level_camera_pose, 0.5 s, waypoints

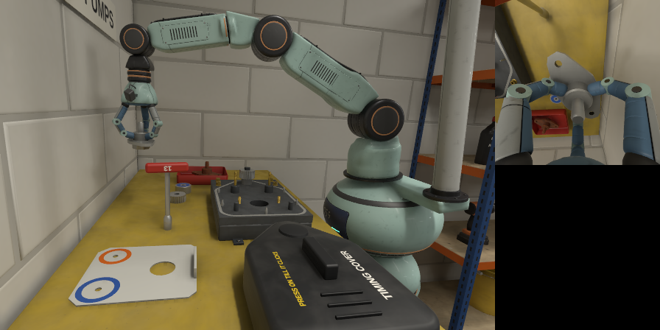R -292 101 775, 0 100 1, -91 0 41, 35, tips 0 -25 133, 23 11 132, -23 14 133. Base. Camera 1161, 1 21 98, 100 -5 0
R427525444500600501409500541035t500500500i500500500m500500500 B500500500

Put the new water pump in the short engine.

R460521437501600501400501508021t500523483i471486476m528481475
